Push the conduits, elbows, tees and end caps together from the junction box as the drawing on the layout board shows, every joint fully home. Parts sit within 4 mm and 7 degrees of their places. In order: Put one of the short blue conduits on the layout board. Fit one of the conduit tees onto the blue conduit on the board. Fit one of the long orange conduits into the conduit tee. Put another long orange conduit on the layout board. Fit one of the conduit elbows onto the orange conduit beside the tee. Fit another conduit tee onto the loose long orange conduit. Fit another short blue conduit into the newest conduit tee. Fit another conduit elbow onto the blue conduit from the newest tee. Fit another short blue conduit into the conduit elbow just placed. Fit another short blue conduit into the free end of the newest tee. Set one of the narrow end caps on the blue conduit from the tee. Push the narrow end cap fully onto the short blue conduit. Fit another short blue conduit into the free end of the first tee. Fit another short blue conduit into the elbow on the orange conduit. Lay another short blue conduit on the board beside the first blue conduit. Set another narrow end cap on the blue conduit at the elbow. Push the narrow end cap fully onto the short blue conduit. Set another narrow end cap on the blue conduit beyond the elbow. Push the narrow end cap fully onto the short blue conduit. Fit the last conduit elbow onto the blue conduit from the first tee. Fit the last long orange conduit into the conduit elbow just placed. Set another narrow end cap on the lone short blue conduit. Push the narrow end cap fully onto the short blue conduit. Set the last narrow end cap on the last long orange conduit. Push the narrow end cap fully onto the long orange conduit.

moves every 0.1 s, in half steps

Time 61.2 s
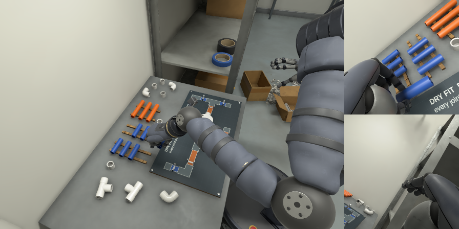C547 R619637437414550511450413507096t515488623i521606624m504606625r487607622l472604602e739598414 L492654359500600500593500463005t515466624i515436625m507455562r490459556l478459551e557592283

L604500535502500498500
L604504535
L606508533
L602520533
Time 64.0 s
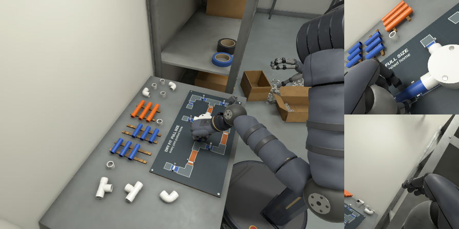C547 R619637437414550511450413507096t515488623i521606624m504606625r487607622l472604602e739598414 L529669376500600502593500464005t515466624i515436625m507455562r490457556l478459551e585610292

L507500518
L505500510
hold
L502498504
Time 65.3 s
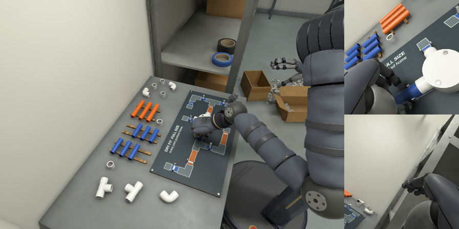C547 R619637437414550511450413507096t515488623i521606624m504606625r487607622l472604602e739598414 L530668378500600502593500464010t514469624i515433625m507455563r490457556l478459551e585612294

Lt501504500m500502507r500502506l501502505
Lm500501507r500501504
Lt501502501r500503504
Lm499499504r500502504l500500502
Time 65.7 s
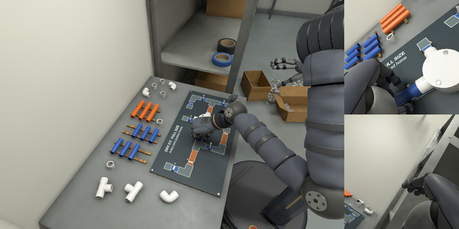C547 R619637437414550511450413507096t515488623i521606624m504606625r487607622l472604602e739598414 L530668378500600502593500464013t515473624i515433625m507457571r490459561l479461556e585612294

Li500499500m499500502
L500498500t500501500m500500502l500500502
L500486500m500500502r500499501
L498470498500498500500t500505500i500496500r500499501l500500502
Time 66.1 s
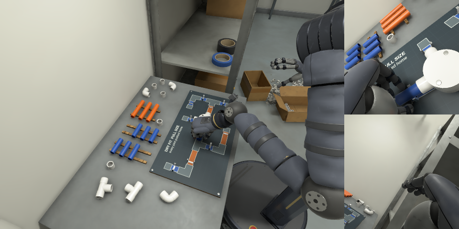C547 R619637437414550511450413507096t515488623i521606624m504606625r487607622l472604602e739598414 L530667378500600502593500464015t515474624i515432625m506457573r490461565l478461558e585612294

L483450485500490500500t500506500i500495500r500499501e487492491
L466436470500478500500l501500501e485492491
L441446450500464500500t500502500r500500501
L420466435500452500500
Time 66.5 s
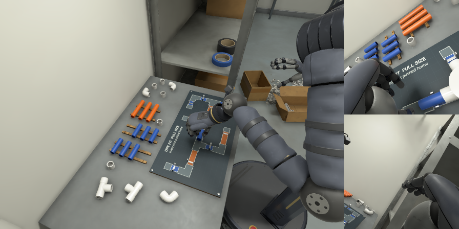C547 R619637437414550511450413507096t515488623i521606624m504606625r487607622l472604602e739598414 L522656372500600502598500479023t515480624i515427625m506457574r490460566l479461560e583610293

L411486426498444500500
L409496424498442500500e484524527
L409500424498442500500e474524530
L407500422498444500500e466526534
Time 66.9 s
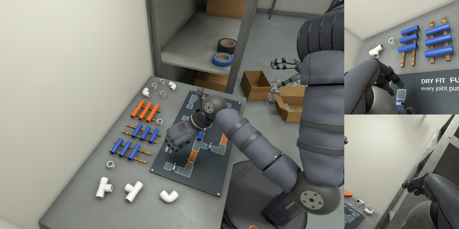C547 R619637437414550511450413507096t515488623i521606624m504606625r487607622l472604602e739598414 L503654355500600502598500521023t515480624i515427625m506457574r490460566l479461560e580615298

L409500422498444500500e457526539
L409500424498442500500e447522541
L409500424498442502500e439516542
L409502424498444502500e431510542
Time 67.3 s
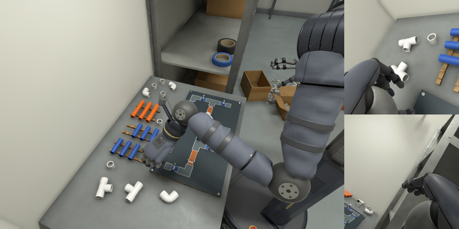C547 R619637437414550511450413507096t515488623i521606624m504606625r487607622l472604602e739598414 L484654339500600501581499559023t515480624i515427625m506457574r490460566l479461560e569620306

L409508424498444500500e427504541
L414516428498448500500e425498541
L437522448498462500500
L462526470498476500500
